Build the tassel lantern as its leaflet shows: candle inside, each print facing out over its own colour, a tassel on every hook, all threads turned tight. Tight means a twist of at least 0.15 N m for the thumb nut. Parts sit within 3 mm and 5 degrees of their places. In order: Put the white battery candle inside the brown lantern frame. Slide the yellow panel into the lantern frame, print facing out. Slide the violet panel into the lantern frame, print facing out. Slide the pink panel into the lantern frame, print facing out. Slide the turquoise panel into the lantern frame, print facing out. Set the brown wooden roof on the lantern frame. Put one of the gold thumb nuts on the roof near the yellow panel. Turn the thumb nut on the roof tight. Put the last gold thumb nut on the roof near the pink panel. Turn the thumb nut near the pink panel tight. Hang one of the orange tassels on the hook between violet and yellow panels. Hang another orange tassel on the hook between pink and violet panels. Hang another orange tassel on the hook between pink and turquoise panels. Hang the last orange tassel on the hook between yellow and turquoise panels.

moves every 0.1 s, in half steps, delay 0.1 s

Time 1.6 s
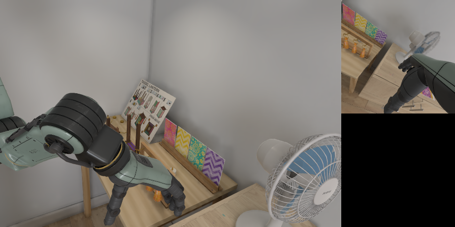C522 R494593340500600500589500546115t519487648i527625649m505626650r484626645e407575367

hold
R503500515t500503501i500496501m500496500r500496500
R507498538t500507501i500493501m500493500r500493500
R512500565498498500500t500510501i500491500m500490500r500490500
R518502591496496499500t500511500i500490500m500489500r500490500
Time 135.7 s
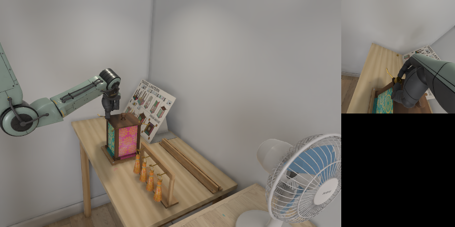C522 R435615500500600504493496600008t522536628i524574630m508553579r486551570e388580407

R498500498502566498500i501494497r500501498
R498500498500562498500t500505498i501493497
R498500498500560498500
R498500498500558498500
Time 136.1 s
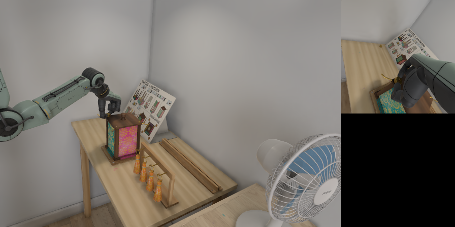C522 R435615500501600504540496591008t522536628i524574630m508554576r486552567e380581400

R498500498500556500500
R498500498500558500500
R498500500500560500500
R498500500500562500500
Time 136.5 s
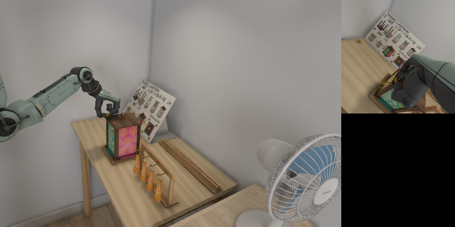C522 R435615499503600503576496565008t522536628i524574630m508554576r486552567e378581399

R498500500498564500500
R496500499498566500500
R496500499500564500500t501504499i501494498
R498500500500542500500t500501499i500498499
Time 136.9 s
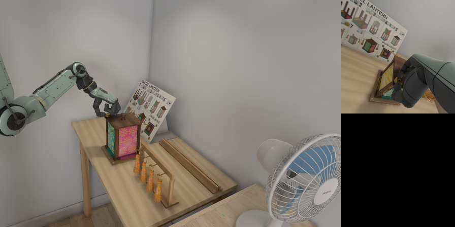C522 R435615499505600501597495522008t522537628i524574631m508554576r486552567e379580406

R498500500498516500500t500499500i500500499
Ri500501500
R500500500t500499500
Rt500499500i500501500
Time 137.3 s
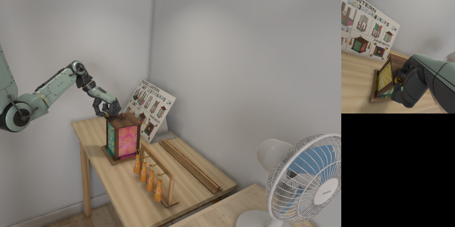C522 R434615499505600500599495509010t522535628i524575631m508554576r486552567e380580411

Rt500497501i500502500
Rt500493500i499507499m500499503r500499503
Rt500495500m500498508r500499506
Rt500498500i499504500m500498509r500499506
R500500500500498500500t501501500m500499508r500499506
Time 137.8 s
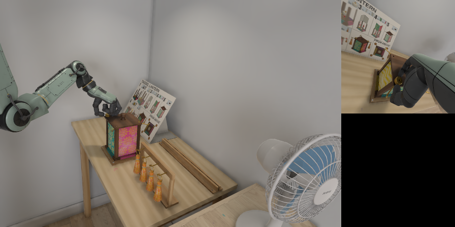C522 R434615499505600500599495509018t522529629i523581630m508553580r486551570e380580411

R502498500500474500500m500500505r500499505
R502498500500446500500m500500504r500498505
R502496498502436500500
R502496498502434500500r500499502
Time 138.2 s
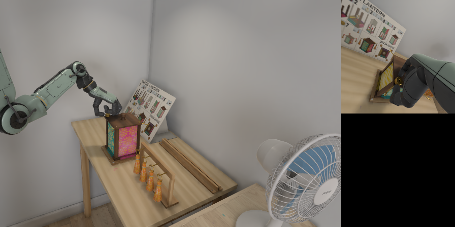C522 R435615499505600501596495529018t523530629i523582631m508552588r486550577e379580406

R502496500500436500500
R502498500500438500500r500500501
R502500502502440500500
R502500502502440500500
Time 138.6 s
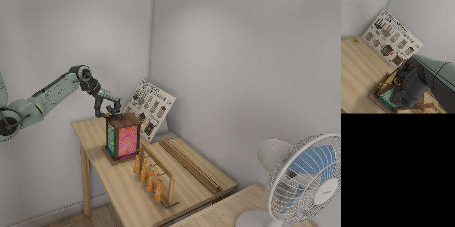C522 R435614499504600502571496570017t523530629i523582631m508552589r486549579e378581399

R502500500502440500500
R502498500502442500500
R502500500500440500500
R502500502500436502500
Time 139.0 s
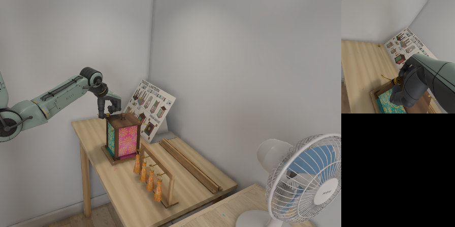C522 R435614500502600504533495594017t523530628i523582631m508552589r486549580e380581400

R500500502500434502500
R502500502500432500500
R502500502498432500500
R500500502498432502500
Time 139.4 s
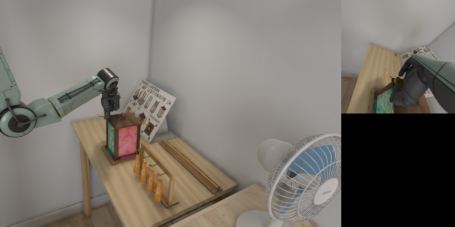C522 R435614500500600505484495599017t523530628i523582631m508552589r486549580e388580407

R498502502498430502500t499501500i500498500
R500504502498430500500t500505500i501495500
R500504502498434500500t500508500i501492500
R500502500500458502500t500510500i501495500
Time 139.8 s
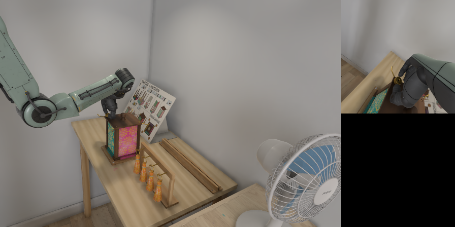C522 R435615501498600504436496577015t522532629i523580631m508552589r486549580e400575418

Ri501495500
Rt500496499i500498499
R498500500498500500500t500497498i500496497m500500498r500500498
Rt501500498i501493497m500500496r500500496
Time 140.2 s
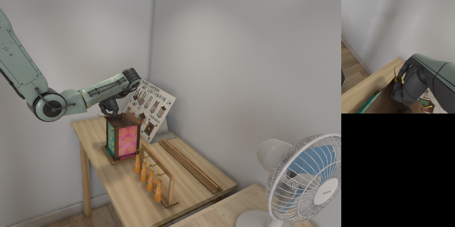C522 R435615501497600504423495564008t522537629i524576632m508552589r486549580e404573423

R500500500500504500500i501494497
R502500498500526500500t500503499i501495498m500500496r500500496
R503500496500554500500i501496499m500500496r500500497
R501498496500566500500m500500496r500500497
